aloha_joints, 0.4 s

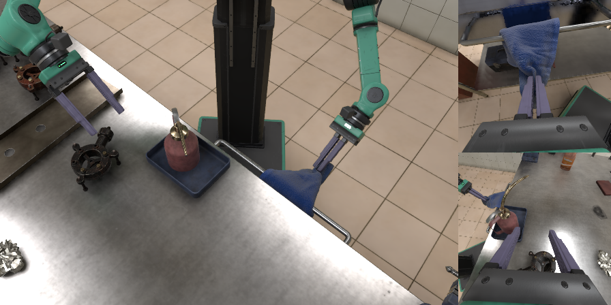R joints 9 73 -14 90 -64 59 -66, 490 -257 1045, 41 62 -67, 83 -55 0, 62. L joints -24 26 2 74 -77 43 -105, 381 230 760, 57 -54 -62, -68 -73 0, 4. Torso joints 841. Camera 1001 34 1665, -58 -5 -81, -7 100 -1
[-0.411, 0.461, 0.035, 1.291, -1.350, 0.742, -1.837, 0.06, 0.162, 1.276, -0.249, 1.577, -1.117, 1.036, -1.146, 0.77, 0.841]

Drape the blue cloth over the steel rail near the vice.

[-0.165, 0.311, -0.014, 0.911, -1.289, 0.764, -2.103, 0.02, 0.159, 1.278, -0.247, 1.579, -1.116, 1.035, -1.147, 0.77, 0.841]
